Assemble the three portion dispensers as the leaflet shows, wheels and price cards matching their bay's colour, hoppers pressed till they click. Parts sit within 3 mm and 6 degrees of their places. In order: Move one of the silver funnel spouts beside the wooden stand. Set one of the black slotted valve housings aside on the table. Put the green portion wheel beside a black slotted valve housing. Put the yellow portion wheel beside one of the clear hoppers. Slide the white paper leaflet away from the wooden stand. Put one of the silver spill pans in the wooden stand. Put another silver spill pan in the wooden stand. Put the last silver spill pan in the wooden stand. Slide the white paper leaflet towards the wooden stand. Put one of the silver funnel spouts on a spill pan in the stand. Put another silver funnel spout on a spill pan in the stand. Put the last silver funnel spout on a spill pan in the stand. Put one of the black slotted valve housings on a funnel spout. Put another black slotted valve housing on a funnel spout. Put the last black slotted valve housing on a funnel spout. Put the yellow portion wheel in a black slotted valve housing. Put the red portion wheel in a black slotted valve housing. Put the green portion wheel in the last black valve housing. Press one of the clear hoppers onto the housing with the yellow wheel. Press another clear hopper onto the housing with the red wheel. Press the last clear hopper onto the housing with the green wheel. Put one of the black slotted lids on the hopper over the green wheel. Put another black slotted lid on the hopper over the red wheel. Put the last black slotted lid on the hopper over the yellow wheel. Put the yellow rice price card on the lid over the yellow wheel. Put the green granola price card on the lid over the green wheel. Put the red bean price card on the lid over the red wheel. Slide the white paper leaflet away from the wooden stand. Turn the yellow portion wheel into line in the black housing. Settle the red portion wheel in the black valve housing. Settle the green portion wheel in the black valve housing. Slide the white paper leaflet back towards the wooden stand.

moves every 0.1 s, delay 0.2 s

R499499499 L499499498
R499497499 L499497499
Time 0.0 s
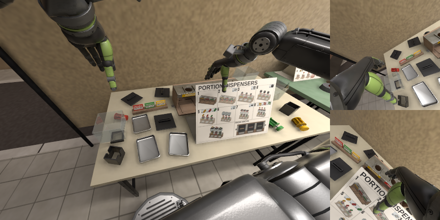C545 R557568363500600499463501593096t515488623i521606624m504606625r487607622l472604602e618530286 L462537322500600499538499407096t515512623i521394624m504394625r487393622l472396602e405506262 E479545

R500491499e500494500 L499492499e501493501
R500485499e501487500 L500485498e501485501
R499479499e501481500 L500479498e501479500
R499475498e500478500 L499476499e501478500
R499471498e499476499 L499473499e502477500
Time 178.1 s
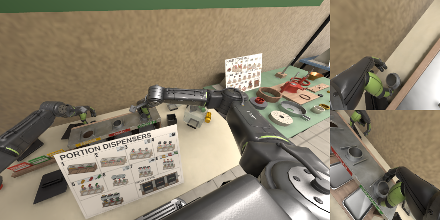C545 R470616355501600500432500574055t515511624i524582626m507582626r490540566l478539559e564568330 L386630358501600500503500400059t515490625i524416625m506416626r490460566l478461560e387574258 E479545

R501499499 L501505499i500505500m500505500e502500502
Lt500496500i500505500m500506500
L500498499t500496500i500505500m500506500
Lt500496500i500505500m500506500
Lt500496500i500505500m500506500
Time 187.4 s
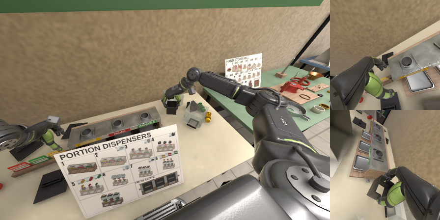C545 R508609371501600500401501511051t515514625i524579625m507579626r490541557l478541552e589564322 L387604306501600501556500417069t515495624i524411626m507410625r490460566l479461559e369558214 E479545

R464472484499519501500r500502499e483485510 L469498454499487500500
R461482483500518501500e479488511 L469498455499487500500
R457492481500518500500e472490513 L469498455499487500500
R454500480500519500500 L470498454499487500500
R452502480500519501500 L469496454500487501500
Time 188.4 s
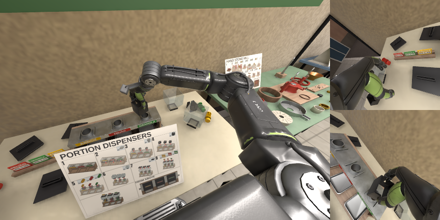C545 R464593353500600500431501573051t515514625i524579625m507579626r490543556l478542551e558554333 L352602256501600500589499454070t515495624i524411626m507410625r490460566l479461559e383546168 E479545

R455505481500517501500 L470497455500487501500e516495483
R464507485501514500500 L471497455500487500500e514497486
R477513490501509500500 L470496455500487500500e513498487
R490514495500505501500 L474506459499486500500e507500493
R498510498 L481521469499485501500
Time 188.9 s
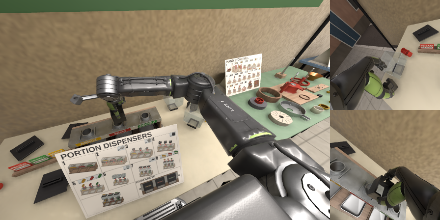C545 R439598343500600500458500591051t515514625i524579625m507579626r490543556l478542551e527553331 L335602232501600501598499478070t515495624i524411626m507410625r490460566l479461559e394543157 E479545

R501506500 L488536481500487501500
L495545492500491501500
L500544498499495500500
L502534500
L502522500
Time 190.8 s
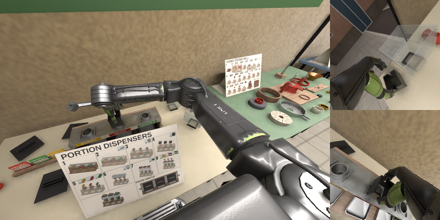C545 R436603342500600500462500592051t515514625i524579625m507579626r490543556l478542551e523556329 L325629218501600500600499503070t515495624i524411626m507410625r490460566l479461559e389545161 E479545

R501504500
R501504500
R501504499
R501504499
R501504499
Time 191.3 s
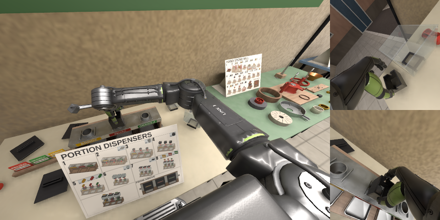C545 R436606342501600501463500593051t515514625i524579625m507579626r490543556l478542551e523557329 L325629218501600500600499503070t515495624i524411626m507410625r490460566l479461559e389545161 E479545

R502504500
R502504500
R502503500t500523496i500489499m499487497
hold
R501499499
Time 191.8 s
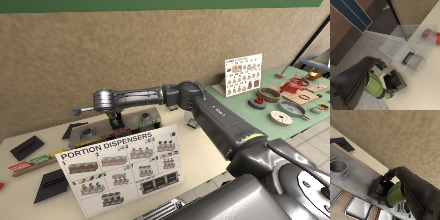C545 R436608342501600501463500593051t515514625i524579625m507579626r490543556l478542551e523559329 L325629218501600500600499503070t515495624i524411626m507410625r490460566l479461559e389545161 E479545

hold
hold
R502499500
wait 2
Rt501516498i499493499m500492498
Rt500504500i500498500m500498500
Rt500498500i500502500m500501500
Rt500497500i500504500m500503500
Rt500495500i500507500m500506500r500499501l500500501
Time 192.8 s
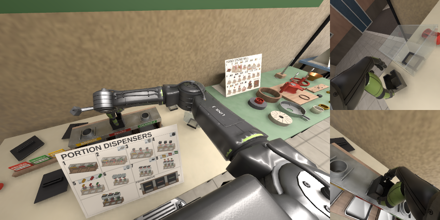C545 R436608342501600501463500593053t515512625i524580626m507580626r490543556l478542551e523559329 L325629218501600500600499503070t515495624i524411626m507410625r490460566l479461559e389545161 E479545

Rt500493500i500507500m500508500r500498504l501498503
Rm500506500l500499503
Rt500498500m500502500r500499506l501498505
hold
Rl500500503
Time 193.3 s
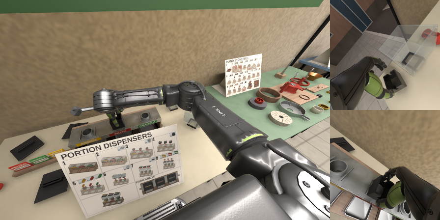C545 R436608342501600501463500593069t515505625i524588626m507589626r490541559l478540554e523559329 L325629218501600500600499503070t515495624i524411626m507410625r490460566l479461559e389545161 E479545

Rr500500502l500500502
Rr500500502l500500502
Rr500500502
R501496499
R501488499i499500500r500499501
R503478500r500499501
R507468502
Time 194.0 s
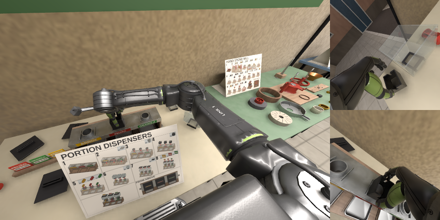C545 R436608342501600501463500593068t515505625i524588626m507588626r490541565l478539559e523559329 L325629218501600500600499503070t515495624i524411626m507410625r490460566l479461559e389545161 E479545

R515467507t500499500i500501500m500501500
R530479516
R542494522e540496510
R548500525e546498509
R547501525
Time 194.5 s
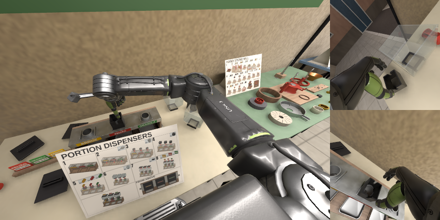C545 R443595346501600501463499593069t515505625i523589626m507589626r490540566l478539559e530553331 L326629218501600500600499503070t515495624i524411626m507410625r490460566l479461559e389546162 E479545

R546503525500499500500
R545502524
R546502524
R547502524e540500495
R547502524e540499492 Le500500500
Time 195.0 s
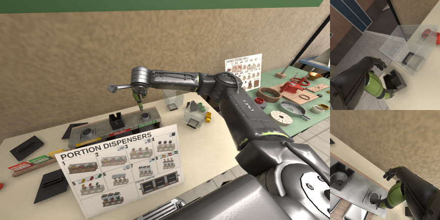C545 R468596360500600501462499592069t515504625i524589626m507589626r490540566l478539559e555554334 L325629218501600500600499503070t515495624i524411626m507410625r490460566l479461559e389545161 E479545

R547502524e539502490
R546502524500499500500e535501489
R547504525e533501488
R546502525
R546502524
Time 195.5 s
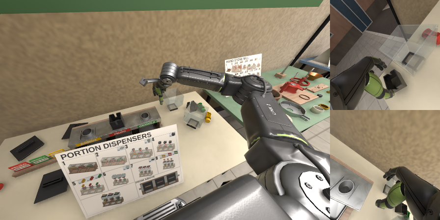C545 R492598374500600501461500592069t515504625i524589626m507589626r490540566l478539559e576555329 L325629218501600500600499503070t515495624i524411626m507410625r490460566l479461559e389546161 E479545

R546502524
R546502525
R546502525
R547503525500499500500e516497490
R546502524
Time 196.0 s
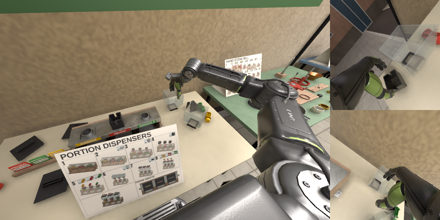C545 R517599388501600500461500592069t515504625i524589626m507589626r490540566l478539559e590556323 L325629217501600500600499503070t515495624i524411626m507410625r490460566l479461559e388546161 E479545

R546502524
R546503524
R543510523
R530526516500500500500
R517540509
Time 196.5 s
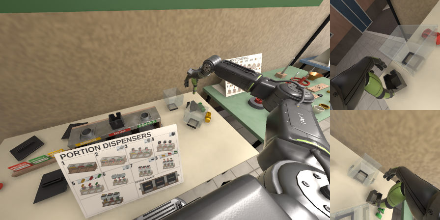C545 R542601402501600500460500592069t515504625i524589626m507589626r490540566l478539559e597556318 L325629218501600500600499503070t515495624i524411626m507410625r490460566l479461559e388546161 E479545

R508546504
R502543501
R500534499e496510501
R500523499e497505501
R500514500
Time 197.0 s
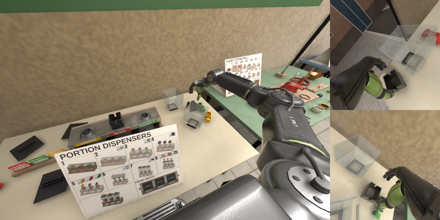C545 R551621407500600499460501592070t515504625i524589626m507589626r490540566l478539559e595563318 L325629217501600500600499503070t515495624i524411626m507410625r490460566l479461559e388546161 E479545

R500509500
hold
R501500499
hold
hold
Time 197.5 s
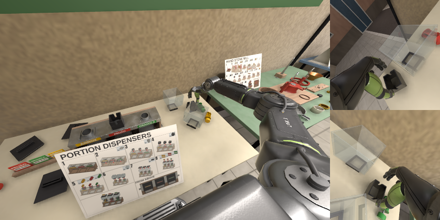C545 R551630407501600500460500592070t515504625i524589626m507589626r490540566l478539559e594566319 L325629217501600500600499503070t515495624i524411626m507410625r490460566l479461559e388546161 E479545

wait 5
R500499500
hold
hold
R500509500
R500519499500500501500
R501523499
R501523500t500504500i500496500m500495500
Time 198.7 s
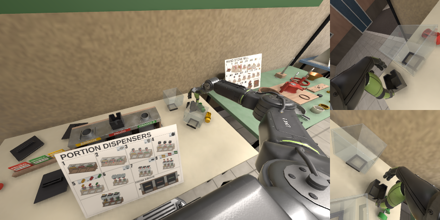C545 R551634407500600500460500592070t515504625i524589626m507589626r490540566l478539559e593568319 L325629217501600500600499503070t515495624i524411626m507410625r490460566l479461559e388546161 E479545

R500518500
R501510500i500496500m500495500
R501504499t500503500i500496500m500495500
Rt500503500i500496500m500494500
Rt500503500i500496500m500494500
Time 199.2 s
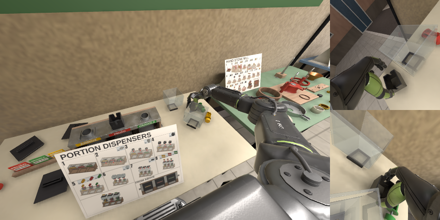C545 R551642407500600500460500592061t515508625i523585626m507584626r490540566l478539559e591571319 L325629217501600500600499503070t515495624i524411626m507410625r490460566l479461559e388546161 E479545

R501499500t500504500i500495500m500494500
Rt500499500i500495500m500500499
Ri500495500
Rt500505500i500498500m500496499
Rt501516499i500495499m500491499r500501498l501500498
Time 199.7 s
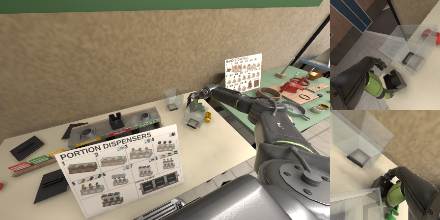C545 R551642407500600500460500592056t515508625i524578626m507580625r490540566l478539559e591571319 L325629217501600500600499503070t515495624i524411626m507410625r490460566l479461559e388546161 E479545

Rt502525497i499492499m499488498r500500497
Rt502525496i499490498m499488497l501500497
R501498500t501525496i499488498m499486497r500500497
R501491499r500500497l501500498
R501480499r500500497l500500498
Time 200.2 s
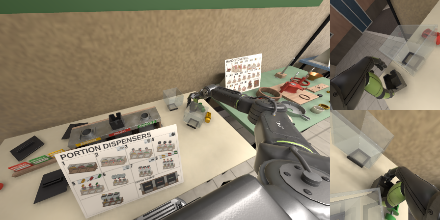C545 R551642407500600500460500592051t515512625i523578625m506578625r490540563l479539557e591571319 L325629217501600500600499503070t515495624i524411626m507410625r490460566l479461559e388546161 E479545

R501468500r500500497l500500498
R500458500
R500451499r500501497l500501498e508479499
R501448499
R501446499
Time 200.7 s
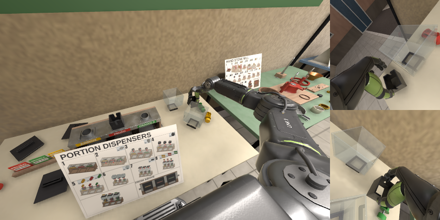C545 R551627407500600500460500592051t515512624i524578625m506577626r490540559l479540554e594567318 L325629217501600500600499503070t515495624i524411626m507410625r490460566l479461559e388546161 E479545

R500448498m500486496r500501499l500501499
R498448496
R494452492
R483468480r499501499l500501499
R471487469500501500500e508492495
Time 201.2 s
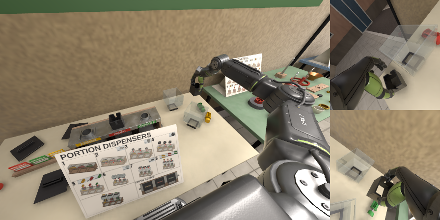C545 R550598406500600500460500592050t515512625i524577625m506577626r490541557l478541552e597557318 L325629217501600500600499503070t515495624i524411626m507410625r490460566l479461559e388546161 E479545

R464500465
R460504467
R457505470
R454503474
R454503475499500500500
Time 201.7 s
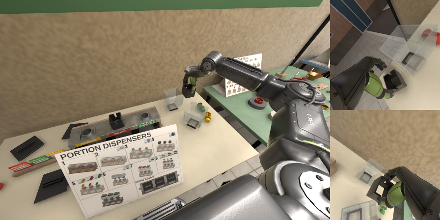C545 R532594390500600501461499592050t515512625i524577625m506577626r490542556l478542551e599554316 L325629218501600500600499503070t515495624i524411626m507410625r490460566l479461559e388546161 E479545

R454502475e479497515
R454502475
R454501476
R455502475
R454502475
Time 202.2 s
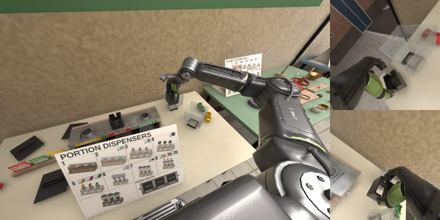C545 R507595376500600500461500592050t515512625i524577625m506577626r490542556l478542551e589553323 L325629218501600500600499503070t515495624i524411626m507410625r490460566l479461559e389546161 E479545

R455502476
R456501476e460497513
R457502476
R462503479500501500500
R473509485t500524496r500501500
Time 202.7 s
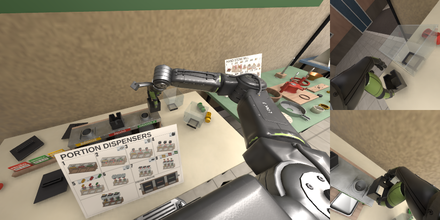C545 R479597361500600500461500592050t515512625i524577625m506577626r490542556l478542551e566554332 L325629218501600500600499503070t515495624i524411626m507410625r490460566l479461559e389546161 E479545

R486513492
R496512496
R500507498
R501503499
hold
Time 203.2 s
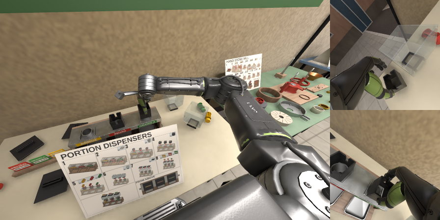C545 R471602356500600500462500593050t515512624i524577625m506577626r490543556l478542551e558557333 L325629218501600500600499503070t515495624i524411626m507410625r490460566l479461559e389546161 E479545

hold
hold
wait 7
R502499500
hold
hold
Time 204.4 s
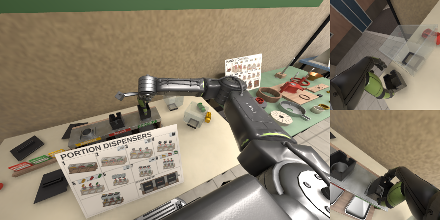C545 R470603356500600500462500592050t515512624i524577625m506577626r490543556l478542551e558557333 L325629218501600500600499503070t515495624i524411626m507410625r490460566l479461559e389546161 E479545

hold
R501499500501500500500
R500500501502500499500
hold
R500499501501500500500
hold
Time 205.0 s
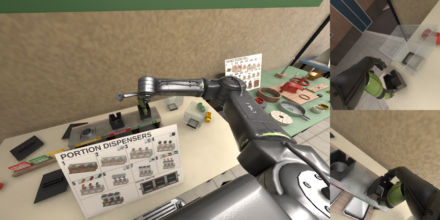C545 R470603357501600501462499592050t515512624i524577625m506577626r490543556l478542551e558557333 L325629218501600500600499503070t515495624i524411626m507410625r490460566l479461559e389546161 E479545

hold
hold
R501499499
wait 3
R501500499
R501501499
R501503499
R501504500
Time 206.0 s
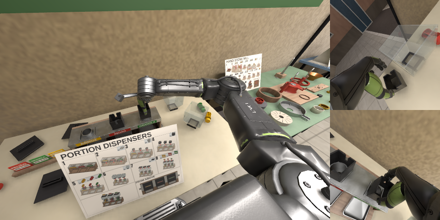C545 R470604357501600502462499592050t515512624i524577625m506577626r490543556l478542551e557558333 L325629218501600500600499503070t515495624i524411626m507410625r490460566l479461559e389546161 E479545

R501504500
R501504500
R501504500
R501504499
R501504499
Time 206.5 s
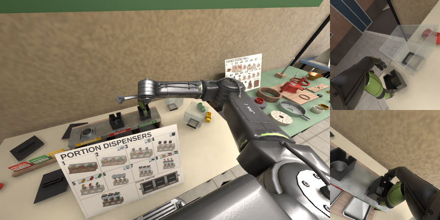C545 R470606357501600502462499592050t515512624i524577625m506577626r490543556l478542551e557559333 L325629218501600500600499503070t515495624i524411626m507410625r490460566l479461559e389546161 E479545

R501505500
R501503500t502524496m500485495
hold
R501499500
hold
hold
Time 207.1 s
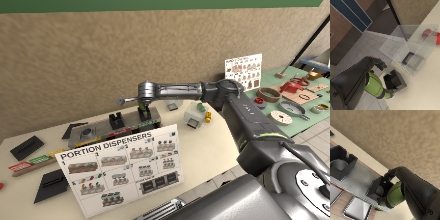C545 R470608357501600502462499592050t515511624i524577625m507577625r490543556l478542551e557560333 L325629218501600500600499503070t515495624i524411626m507410625r490460566l479461559e389546161 E479545

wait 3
Rt501512499i499495499m500493498
Rt500501500i500499500m500499500
Rt500498500i500502500m500502500
Rt500497500i500504500m500504500
Rt500493500i500511500m500511500r500499502l500499501
Rm500510500r500500504l501498505
Rt500497500i500506500m499507500r500499504l500499503
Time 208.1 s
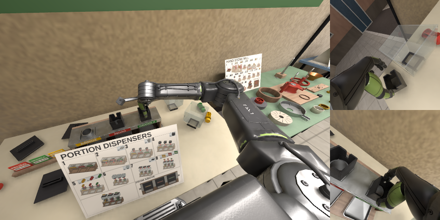C545 R470608357501600502462499592058t515507624i524580625m507580625r490543556l478542551e557560333 L325629218501600500600499503070t515495624i524411626m507410625r490460566l479461559e389546161 E479545

Rt500502500m499502500r500498506l501498505
Rr500498505l501499504
Rr500499504
Rr500500502
Rr500500502l500500502
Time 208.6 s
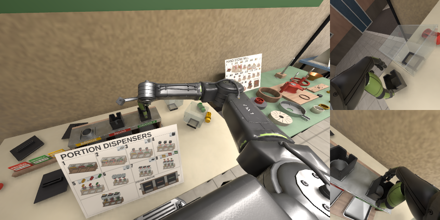C545 R470608357501600502462499592069t515505624i524588625m506589625r490540564l479539558e557560333 L325629218501600500600499503070t515495624i524411626m507410625r490460566l479461559e389546161 E479545

hold
L501504499
L502513499
L502519499501500500500
L502522499
L502520499t500495500i500504500m500505500
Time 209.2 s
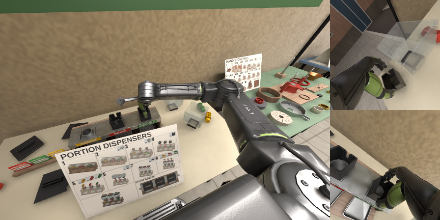C545 R470608357501600502462499592068t515505624i524588625m506589625r490540566l479539560e557560333 L325633218501600500600499503070t515495624i524411626m507410625r490460566l479461559e388546162 E479545

L502513499
L501506499t500495500i500504500m500505500
R502499499 Lt500496500i500504500m500505500
Lt500496500i500505500m500505500
Lt500496500i500505500m500505500
